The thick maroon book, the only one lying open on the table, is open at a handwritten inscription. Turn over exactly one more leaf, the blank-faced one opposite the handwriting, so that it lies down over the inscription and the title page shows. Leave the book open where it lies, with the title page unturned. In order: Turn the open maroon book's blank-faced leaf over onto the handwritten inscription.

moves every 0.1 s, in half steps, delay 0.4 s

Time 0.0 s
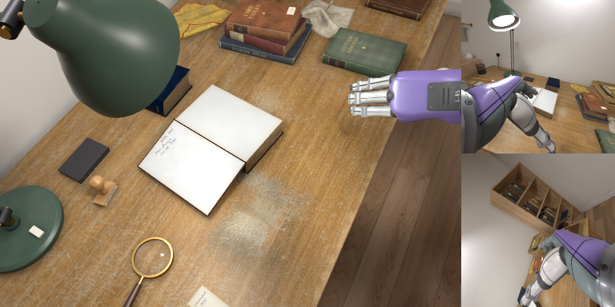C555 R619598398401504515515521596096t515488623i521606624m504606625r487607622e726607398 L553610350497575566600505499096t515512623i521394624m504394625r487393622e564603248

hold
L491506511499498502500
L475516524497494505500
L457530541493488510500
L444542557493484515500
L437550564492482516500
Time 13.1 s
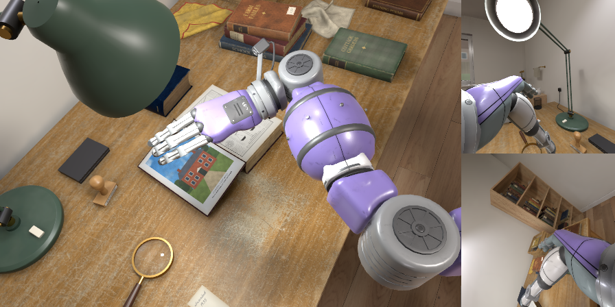C555 R619598398401504515515521596096t515488623i521606624m504606625r487607622e727606398 L468628349424565506551553568096t515512623i521394624m504394625r487393622e543616292

done
